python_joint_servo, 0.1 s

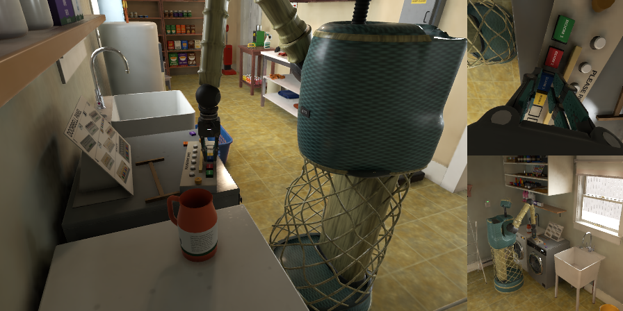R joints 143 -2 15 132 146 14 149, 525 -112 71, 0 -1 -100, 97 -23 0, 23. Torso joints 669. Base. Camera 718 813 573, -26 -84 -47, -96 29 1
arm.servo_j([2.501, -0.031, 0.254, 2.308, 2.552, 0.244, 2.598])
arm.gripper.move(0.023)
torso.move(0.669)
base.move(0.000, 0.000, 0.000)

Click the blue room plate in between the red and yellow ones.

arm.servo_j([2.491, -0.034, 0.249, 2.304, 2.549, 0.238, 2.598])
arm.gripper.move(0.000)
